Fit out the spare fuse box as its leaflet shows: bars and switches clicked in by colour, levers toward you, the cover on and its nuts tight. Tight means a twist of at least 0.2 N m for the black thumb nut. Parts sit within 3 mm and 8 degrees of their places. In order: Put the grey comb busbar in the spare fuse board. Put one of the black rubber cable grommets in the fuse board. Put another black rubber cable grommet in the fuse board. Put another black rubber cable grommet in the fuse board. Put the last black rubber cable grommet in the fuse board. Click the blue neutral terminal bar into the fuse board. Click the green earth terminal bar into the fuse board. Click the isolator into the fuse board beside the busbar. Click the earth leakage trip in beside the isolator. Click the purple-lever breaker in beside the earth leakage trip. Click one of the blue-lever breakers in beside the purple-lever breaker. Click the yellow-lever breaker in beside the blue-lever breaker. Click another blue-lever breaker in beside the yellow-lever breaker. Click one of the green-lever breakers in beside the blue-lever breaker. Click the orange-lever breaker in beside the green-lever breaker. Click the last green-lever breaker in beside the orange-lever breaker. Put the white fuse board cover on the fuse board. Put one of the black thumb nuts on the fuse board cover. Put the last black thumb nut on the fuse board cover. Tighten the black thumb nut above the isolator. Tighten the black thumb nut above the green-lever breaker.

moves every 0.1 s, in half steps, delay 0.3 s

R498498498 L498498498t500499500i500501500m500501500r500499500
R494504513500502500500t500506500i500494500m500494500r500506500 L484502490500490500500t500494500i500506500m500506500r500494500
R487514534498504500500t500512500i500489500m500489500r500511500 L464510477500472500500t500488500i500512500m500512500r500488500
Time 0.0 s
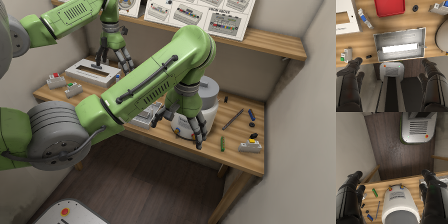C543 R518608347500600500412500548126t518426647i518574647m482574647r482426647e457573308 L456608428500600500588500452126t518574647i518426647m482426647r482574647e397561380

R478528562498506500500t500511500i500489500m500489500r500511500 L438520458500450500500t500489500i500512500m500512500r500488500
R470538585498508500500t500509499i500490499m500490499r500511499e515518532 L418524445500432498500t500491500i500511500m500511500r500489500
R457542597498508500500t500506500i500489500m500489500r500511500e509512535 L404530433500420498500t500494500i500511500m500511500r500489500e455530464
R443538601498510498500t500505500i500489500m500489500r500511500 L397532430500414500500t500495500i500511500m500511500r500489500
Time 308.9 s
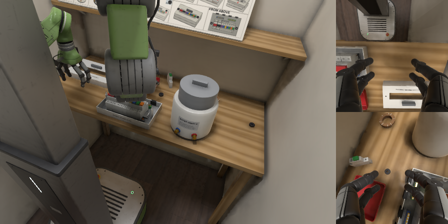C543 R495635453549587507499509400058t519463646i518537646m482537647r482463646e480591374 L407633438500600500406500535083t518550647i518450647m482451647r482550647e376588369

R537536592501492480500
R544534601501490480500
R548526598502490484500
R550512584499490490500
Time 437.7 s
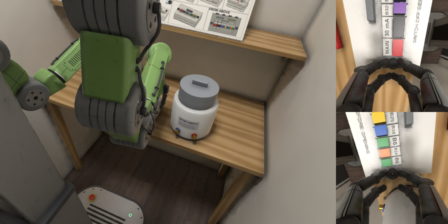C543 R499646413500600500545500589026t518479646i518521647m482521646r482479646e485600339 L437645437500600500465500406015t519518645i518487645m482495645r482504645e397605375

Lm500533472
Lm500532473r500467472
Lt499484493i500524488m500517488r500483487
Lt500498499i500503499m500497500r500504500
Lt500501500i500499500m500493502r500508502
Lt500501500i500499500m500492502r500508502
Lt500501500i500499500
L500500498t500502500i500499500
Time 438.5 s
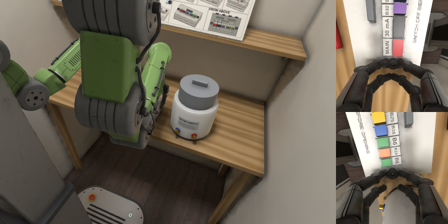C543 R499645413500600500545500589026t518479646i518521647m482521646r482479646e485600339 L437645437500600500465500406018t519519646i518485646m482493643r482506643e397605375

Lt500502499i500498499m500499500r500501500
Lt500502499m500501500r500499500
Lt500501500i500498500m500501500r500499500
Lt500500501i500497501m500494501r500506501
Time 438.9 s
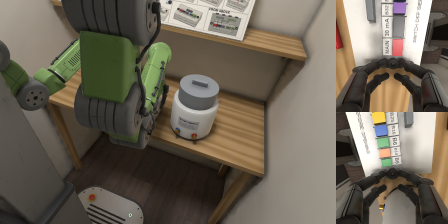C543 R499645413500600500545500589026t518479646i518521647m482521646r482479646e485600339 L437645437500600500465500407023t519522645i518483646m482486645r482513645e397605375

Ri500497499 Lt499499501m500492502r500509502
Lt499497501r500509502
hold
L492498499500496500500t500499500i500499500
Ri500498499 L478498503500488500500
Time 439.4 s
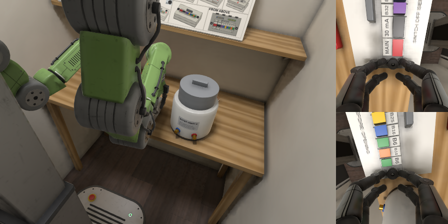C543 R499645413500600500545500589026t518479646i518521647m482521646r482479646e485600339 L437645437500600500464500407026t518522646i518480646m482480646r482519646e397605375

L468496504500476500500
L464498499500466500500r500499500
L469498496500474500500
L475498497500496500500
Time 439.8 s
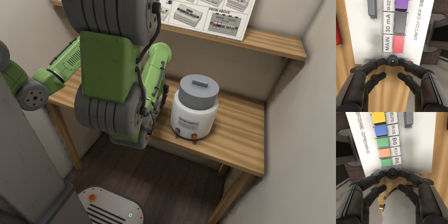C543 R499646413500600500545500589026t518479646i518521646m482521646r482479646e485600339 L433645438500600500473500404025t518521646i518479646m482479646r482521647e396605375

L484498500500510502500r500501500
L492500501500510502500r500501500
hold
hold
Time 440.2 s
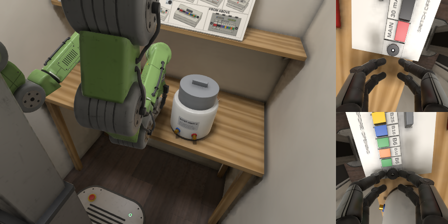C543 R499646413500600500545500589026t518479646i518521646m482521646r482479646e485600339 L428645438500600500480500402025t518521646i518479646m482479646r482520647e394605373

hold
L501498476500468500500t500496500i500504500m500505500r500495500
L502498457500442500500
L508498456502446500500t500496500i500504500m500505500r500495500
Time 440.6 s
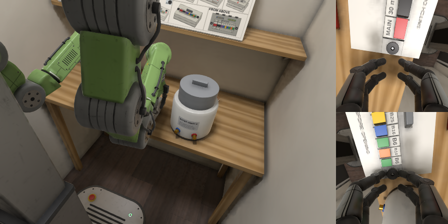C543 R499646413500600500545500589026t518479646i518521646m482521646r482479646e485600339 L428645438500600500478500402025t518521646i518479646m482479646r482521647e394605373

Ri500498500 L512498470502468500500m500501500r500499500
L510500484500486500500t500492497i500512495m500512495r500487495
Ri500497500 Lt500499500i500501500m500502500r500498500
Lt500494498i500510497m500511496r500489496
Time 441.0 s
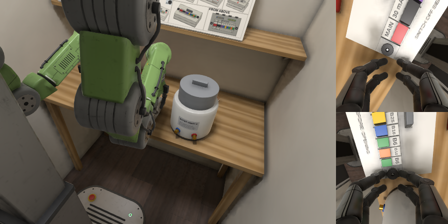C543 R499645413500600500545500589026t518479646i518521646m482521646r482479646e485600339 L429645431500600501511501401017t518517646i518483646m482484647r482517647e392606368

Lt500485493i500521490m500522489r500478489
Lt500499500i500502500m500502500r500498500
Lt500506503i500491504m500492504r500508504
L502498498m500491504r500509504
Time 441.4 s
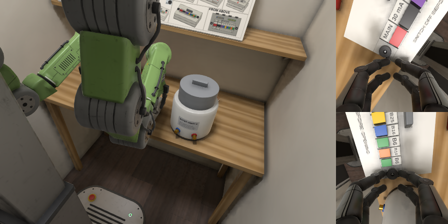C543 R499646413500600500545500589025t518479646i518520647m482521646r482479646e485600339 L430645431500600500513500401000t518508643i518494643m482494643r482506643e392606368

Ri500498499 L511498507500494500500m500494502r500506502
L521500517
L514500526500528500500
L511498533500568498500
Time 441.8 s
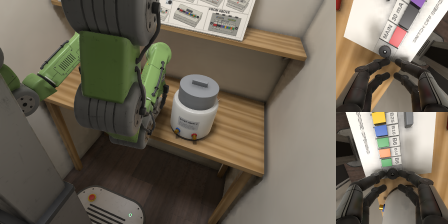C543 R499645413500600500545500589026t518479646i518521647m482521646r482479646e485600339 L431645431500600500514500401011t518514646i518487646m482487646r482513647e392606369

L513496537500588498500i500490504
L519496536500594498500i500486505
Ri500496498 L527494533502594498500i500481506
Ri500496499 L534494528502594498500i500476508
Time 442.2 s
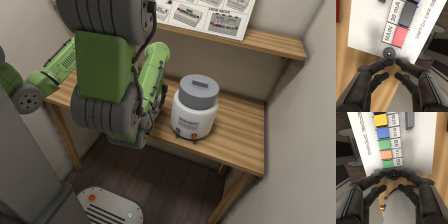C543 R498645413500600500545500589027t518479646i518522647m482521646r482479646e485600339 L430646436500600499478499402000t518514646i518498642m482486646r482514647e395605373

L537500517500592500500i500474509
L538502511500584500500i500471509
L525498517502552500500i500488503
L507498521502508500500t501495499i500505498
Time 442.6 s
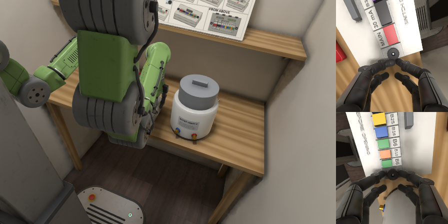C543 R499645413500600500545500589025t518479646i518520646m482521646r482479646e485600339 L435645443500600499423500436013t518516647i518486647m482486646r482514647e398603379

L477498511500454500500t501493499i500510498
L452498489500414500500t500495499i500510498
L446500459500392500500t500499500
Ri500498500 L459500439502386500500t500501500i500503499
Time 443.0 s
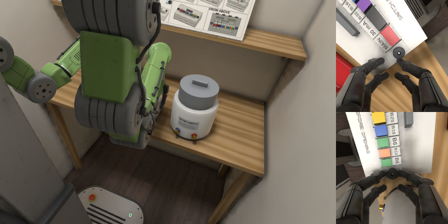C543 R499646413500600500545500589025t518479646i518520646m482521646r482479646e485600339 L437645446500600500417500444018t519514647i518480648m482486646r482514647e400603382

L486498431500384500500
L511498436500392500500
Ri500498499 L524500466500424500500
L524502501
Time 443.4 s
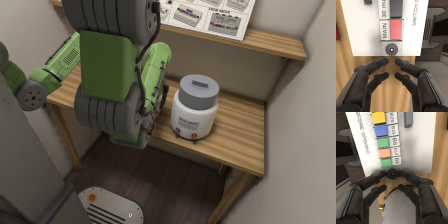C543 R499645413500600500545500589026t518479646i518521647m482521646r482479646e485600339 L428645436501600500482500402012t519514647i518485647m482486646r482514647e393605371

L514500524498524500500
Ri500497499 L508498531498568500500
L513496535500590500500i500494502
L519496536500594498500i500490503
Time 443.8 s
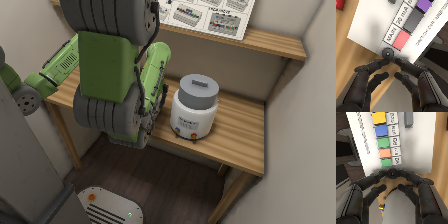C543 R498645413500600500545500589026t518479646i518522647m482521646r482479646e485600339 L431645433500600500509500400007t519514647i518491645m482486646r482514647e393606370

L525496531500594498500i500489504
L530496526500594498500i500487505
L537494519500594498500i500482506
L540496513500588498500i500478507
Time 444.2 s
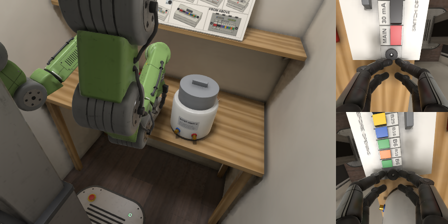C543 R498645413500600500545500589025t518479646i518521646m482521646r482479646e485600339 L432646440500600500449499414001t519514647i518497642m482486646r482514647e396604376

L525496519502554500500i500492502
Ri500498500 L507498523502508500500i500503499
L482498517502454500500t500493498i500507498
L462498499500414500500t500494498
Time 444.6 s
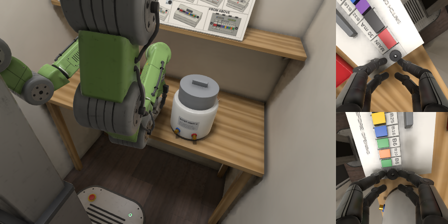C543 R499645413500600500545500589025t518479646i518521646m482521646r482479646e485600339 L437645444500600499412500453024t518519648i518480648m482486646r482514647e399603380

L452498476500400500500t500499499
L458498461500402500500t500501500
L475500451502398500500
L493502450500400500500
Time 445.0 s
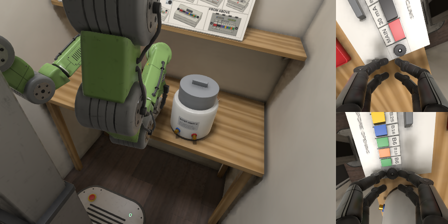C543 R499646413500600500545500589025t518479646i518520647m482521646r482479646e485600339 L432645445500600500442500418011t518512646i518485647m482486646r482514647e398604379

L509502466500434500500
L516500488500474500500
L518500497
L512500500
